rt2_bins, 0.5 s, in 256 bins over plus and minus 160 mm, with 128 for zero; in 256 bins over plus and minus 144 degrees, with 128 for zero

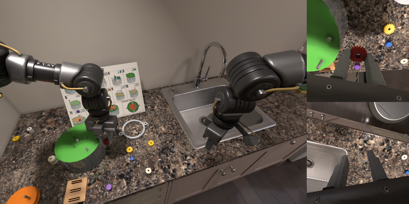R 430 -159 211, 0 0 -100, -79 61 0, 35. L 437 251 130, -17 -1 -99, 7 -100 0, 27. Base. Camera 132 10 672, 72 9 -69, 13 -99 0

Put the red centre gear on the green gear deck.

0 128 128 128 128 128 128 173 121 215 140 128 128 130 254 128 128 128
